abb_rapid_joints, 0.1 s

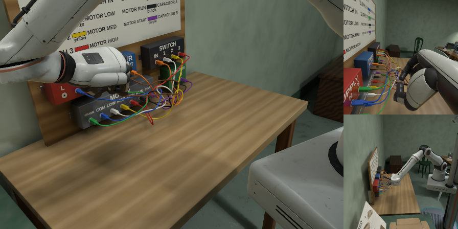R joints -51 47 81 -90 111 133, 602 299 193, 51 -29 -81, -3 -95 32, 0, tips 25 51 154, 26 79 157, 9 65 88, -15 62 79, -32 60 72. Torso joints 576. Base. Camera -118 475 497, 79 -38 -48, -45 -89 -4
MoveAbsJ [-51.4,47.4,81.0,-89.6,110.8,132.6], vmax, fine, tool0;
g_MoveTo 0.0;
Set_thumb [24.8,51.4,154.2];
Set_index [26.3,79.1,156.8];
Set_middle [9.1,64.7,88.4];
Set_ring [-14.5,61.8,79.5];
Set_little [-31.7,60.0,72.0];
Set_torso [576.2];
Set_base [0.0,0.0,0.0];

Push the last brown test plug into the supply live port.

MoveAbsJ [-51.6,47.5,80.8,-89.7,110.4,132.4], vmax, fine, tool0;
g_MoveTo 0.2;
Set_thumb [27.1,61.1,150.2];
Set_index [27.9,70.2,151.7];
Set_middle [9.1,64.6,88.5];
Set_ring [-14.7,61.9,79.4];
Set_little [-31.0,59.8,71.6];
Set_base [0.1,0.0,0.0];
